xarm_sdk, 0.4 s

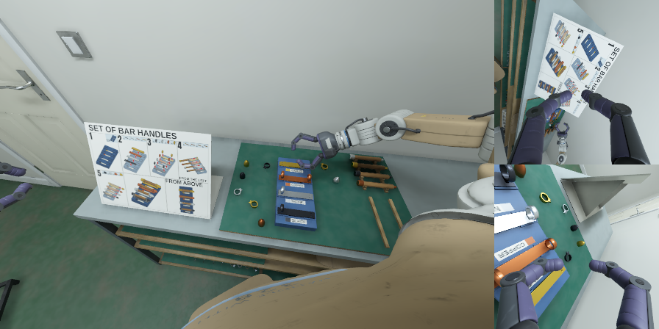R 422 -385 940, 46 71 -54, 66 14 74, 36, tips 0 -27 130, 0 25 131. L 462 271 1130, 55 -50 -67, 77 0 64, 14, tips 0 16 146, 0 -15 147. Base. Head -26 49. Camera 88 -35 1410, 59 -29 -75, -44 -90 0
right.set_servo_cartesian([422.4, -385.1, 940.2, 126.0, -23.7, 131.0])
right.set_gripper_position(240)
right.move_thumb(0.0, -26.8, 130.1)
right.move_index(0.0, 25.5, 131.0)
left.set_servo_cartesian([462.4, 271.1, 1130.4, 136.4, 22.9, 69.5])
left.set_gripper_position(93)
left.move_thumb(0.0, 15.6, 145.8)
left.move_index(0.0, -14.8, 146.7)
base.move(0.0, 0.0, 0.0)
head.move(-25.9, 48.7)

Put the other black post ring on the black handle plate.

right.set_servo_cartesian([462.7, -362.3, 939.7, 135.9, 6.2, 155.7])
right.set_gripper_position(238)
right.move_index(0.0, 25.5, 130.9)
left.set_servo_cartesian([462.6, 271.2, 1130.3, 136.4, 22.9, 69.5])
left.set_gripper_position(92)
left.move_thumb(0.0, 15.7, 145.8)
left.move_index(0.0, -14.6, 146.9)
